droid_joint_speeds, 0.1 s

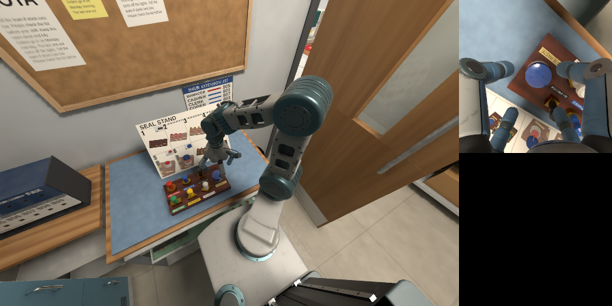R joints 54 -84 -2 133 -1 49 -53, 389 5 138, 0 1 -100, 11 99 1, 88, tips 0 -54 158, 53 0 157, 0 54 157, -53 0 157. Torso joints 585. Base. Head -26 52. Camera 7 130 750, 55 -27 -79, -44 -90 0

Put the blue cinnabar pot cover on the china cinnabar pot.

[0.33, 0.26, -0.23, -0.08, -0.01, 0.32, -0.58, 0.45, 0.000, 0.000, 0.000, 0.000, 0.000, 0.000, 0.000, 0.000, 0.000, 0.000, 0.000, 0.000, 0.000, 0.000, 0.000, 0.00, 0.00, 0.00]
